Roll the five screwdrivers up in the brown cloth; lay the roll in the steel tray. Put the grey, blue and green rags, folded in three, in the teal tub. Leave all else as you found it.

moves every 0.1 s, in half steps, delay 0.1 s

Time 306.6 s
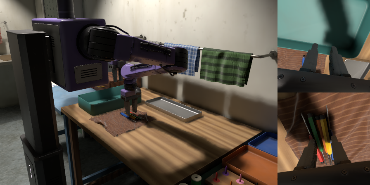C519 R490627542501600500421501439035e536545477 L470597590500600500580500560028e389543615

R520468494 L548532454e558534493
R538470493500500500496 L548536454500498500497e558532490
R565472491e521484459 L544538456e552530487
R581478490e521488450 L539538460e548530486
R585490488e518494450 L537540463
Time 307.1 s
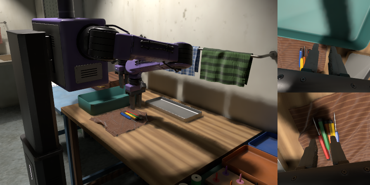C519 R498619540501600500421501439031e539540473 L480605581499600500580501561025e401550613

R581500490500500500497e514496457 L532542464
R578512490500500500497e510504462 L529544467
R566516490 L525546472
R541512493 L522548474
L517544477
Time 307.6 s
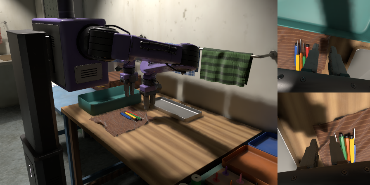C519 R515621538500600500421500439028e542540463 L487615573499600500579501561025e410557609

L510526487
R500500500500500500497
hold
hold
R499518504 L506522497e501516490
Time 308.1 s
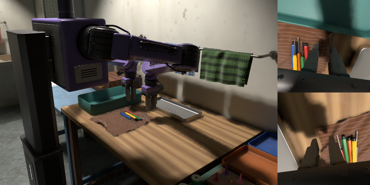C519 R516621537500600500421500439025e542540462 L489619571500600500580500561025e413559607

R499538507 L510542496e507526484
R499548507 L510554493e507528482
R499546504 L508548497e506522486
R500538503 L504542499
R497534500 L501536499
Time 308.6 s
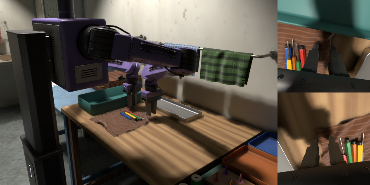C519 R516629539500600500421500439025e541544464 L491628570500600500580500561025e414564604

R500528500 L499530499
R500524500 L500526500
L500516500
hold
hold
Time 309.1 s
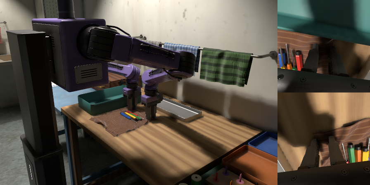C519 R516634539500600500421500439025e539547465 L491634570500600500580500561025e414566602

hold
hold
hold
hold
hold
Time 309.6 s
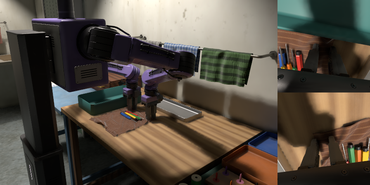C519 R516634539500600500421500439025e539547465 L490634570500600500580500561025e414566602

hold
hold
hold
R499502499500500500497 L499502499500500500497
R497502497500500500497
